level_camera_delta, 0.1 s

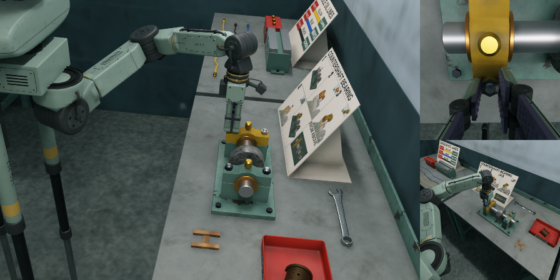R 109 664 1116, 0 100 0, -10 0 -100, 19. Base. Camera 1651, 4 55 84, 100 -6 0

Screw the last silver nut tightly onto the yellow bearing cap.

R500499500500498500491 B500500500
